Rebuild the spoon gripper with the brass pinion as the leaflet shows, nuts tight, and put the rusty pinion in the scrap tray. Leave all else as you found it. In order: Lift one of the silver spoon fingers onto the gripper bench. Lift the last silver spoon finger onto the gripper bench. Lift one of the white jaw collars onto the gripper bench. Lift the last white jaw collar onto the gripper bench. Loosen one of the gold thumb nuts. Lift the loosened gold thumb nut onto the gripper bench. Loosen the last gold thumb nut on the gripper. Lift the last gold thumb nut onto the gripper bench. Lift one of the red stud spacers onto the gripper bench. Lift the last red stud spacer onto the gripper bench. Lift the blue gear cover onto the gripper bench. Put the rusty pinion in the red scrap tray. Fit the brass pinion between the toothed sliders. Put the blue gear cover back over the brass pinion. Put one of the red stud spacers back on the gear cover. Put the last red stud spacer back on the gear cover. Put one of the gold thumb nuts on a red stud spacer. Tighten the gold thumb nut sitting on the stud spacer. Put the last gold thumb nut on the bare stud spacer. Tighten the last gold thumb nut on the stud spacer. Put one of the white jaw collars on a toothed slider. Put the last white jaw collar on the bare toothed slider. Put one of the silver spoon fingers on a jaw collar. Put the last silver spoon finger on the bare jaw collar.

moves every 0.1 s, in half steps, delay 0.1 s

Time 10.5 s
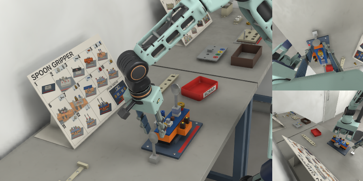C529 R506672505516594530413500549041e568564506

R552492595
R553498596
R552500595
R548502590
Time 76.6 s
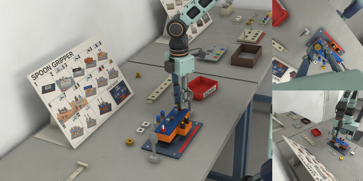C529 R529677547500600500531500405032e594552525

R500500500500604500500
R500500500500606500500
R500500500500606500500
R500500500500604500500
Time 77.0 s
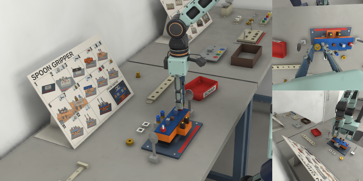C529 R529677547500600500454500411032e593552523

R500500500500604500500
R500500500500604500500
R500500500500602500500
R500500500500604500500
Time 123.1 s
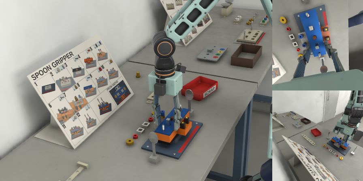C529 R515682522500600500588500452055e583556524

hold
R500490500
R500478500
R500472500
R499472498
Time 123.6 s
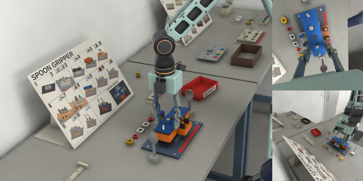C529 R515679522500600500588500452055e585555523

R500472500
R497470503
R486464509
R470460517
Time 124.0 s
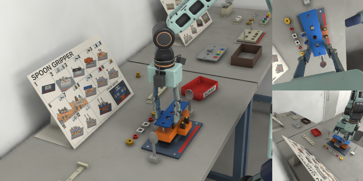C529 R515674522500600500588500452055e587554522

R443464531
R420474545
R407488553
R407500553501502502500
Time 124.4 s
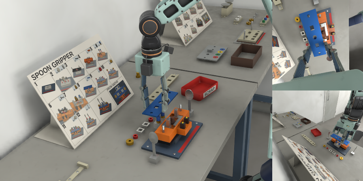C529 R501666530501600500588499452055e577559527

R410516551
R413534548
R426560540
R443580531
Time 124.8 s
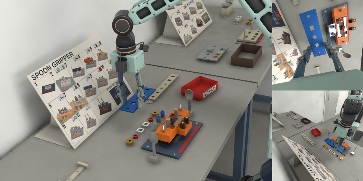C529 R484669540501600500587499451055e565567532

R461594522
R477598513
R489582506
R497562500
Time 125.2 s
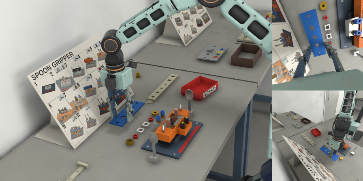C529 R475691545501600500587499451055e551582537

R502542499
R502528499
R500514500
hold
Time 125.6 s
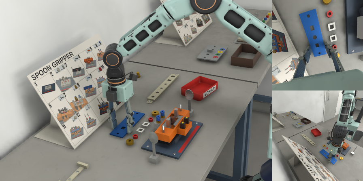C529 R474699545500600500587500451055e550584538

hold
R500500500
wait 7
R500500500500500500513
hold
hold
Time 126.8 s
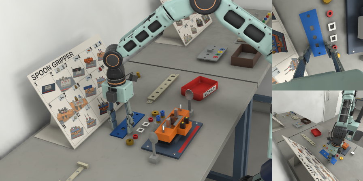C529 R474699545500600500587500451058e550584538

hold
hold
hold
R500482500500500500460
R502462499500500500460
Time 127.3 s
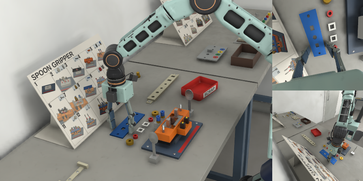C529 R474699545500600500587500451068e549584538

R506434498500500500460
R513414497
R535410489
R557424482499500498464
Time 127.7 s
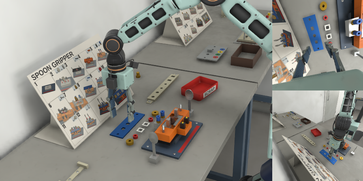C529 R478681544499600500587501451049e558574536

R581446475
R595468471
R601488469
R601498469
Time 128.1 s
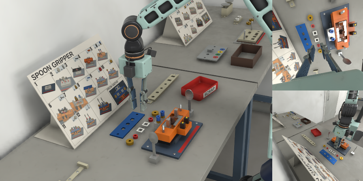C529 R497673538499600500587501451026e574561531

R603506468
R598510471500498497500
R575520478
R550530485
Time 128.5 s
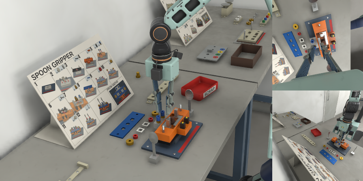C529 R517675532499600500588501452026e588554525

R526536491
R507532496
R500520500
hold
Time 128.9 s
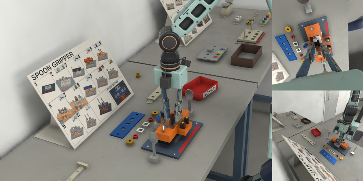C529 R520682531500600500588500452026e586555526

hold
R500500500500500500481
hold
hold
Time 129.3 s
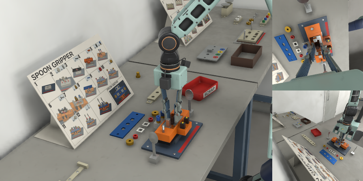C529 R520682531500600500588500452014e586555526

hold
hold
hold
hold
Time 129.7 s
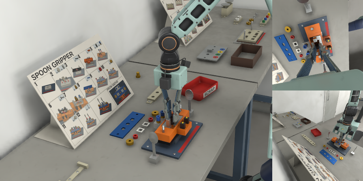C529 R520682531500600500588500452012e586555526

hold
R500484500
R500466500
R502448506
R507438518500502500500
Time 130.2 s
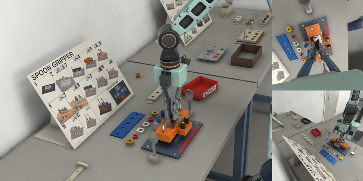C529 R520678531500600500588500452012e588554525

R517430543
R529432567
R536450582499502498500
R540466594
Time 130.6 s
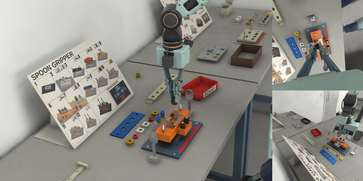C529 R524664539499600500587500451012e598551522

R544480598502502499500
R545488600
R544496598502502499500
R544500601
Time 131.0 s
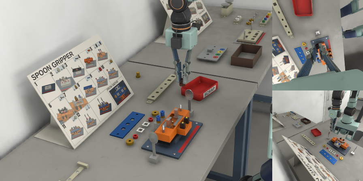C529 R533659560500600500587500450012e603550524

R543502599502502499500
R543506599
R543514599503502500500
R543526597
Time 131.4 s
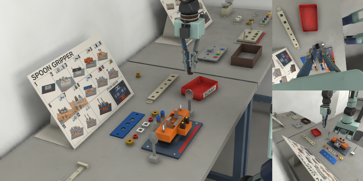C529 R544660585500600499586499449012e601551532

R541542591500502500500
R536556582500504500500
R528572562
R520580540
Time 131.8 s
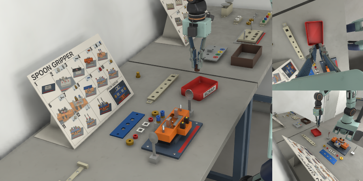C529 R553670603500600499585499447012e596556544

R511572522
R502554509503502500500
R500526500
R500508497
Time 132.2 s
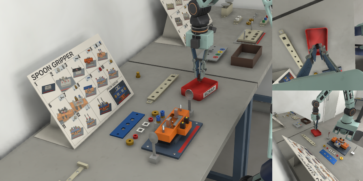C529 R555684608500600500584500446012e593560551

hold
hold
hold
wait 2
R498520501
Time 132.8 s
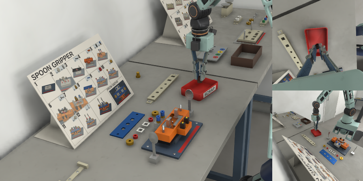C529 R555684608500600500584500446012e593559550

R500538500
R500546500
R500538500
R500530500
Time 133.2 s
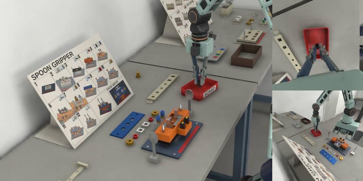C529 R555692608500600500584500446012e590563555

R500522500
R502512499
R502504499
hold
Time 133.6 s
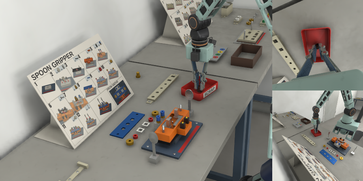C529 R555695608500600500584500446012e590564556

hold
R500500500500500500500
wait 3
R500500500500500500515
hold
hold
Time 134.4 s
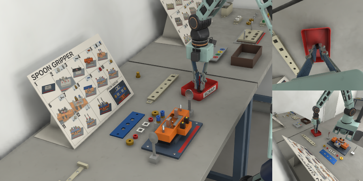C529 R555695608500600500584500446013e590564556

hold
hold
hold
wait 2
R500482500
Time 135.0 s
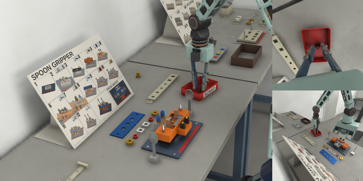C529 R555695608500600500584500446027e590564556

R498464501500498500500
R485458510503492497500
R467464522505484496500
R439476539509476495500
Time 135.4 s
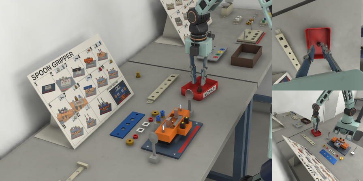C529 R551687610501600502588500452027e590562553

R421488552511470494500
R410496558512468495500
R412498559513468497500
R410500561514466499500
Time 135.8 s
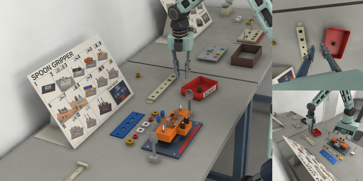C529 R534685622504599511596500473027e580569559

R407500560514466499500
R409502562514468499500
R410502561516468500500
R409502562515466503500
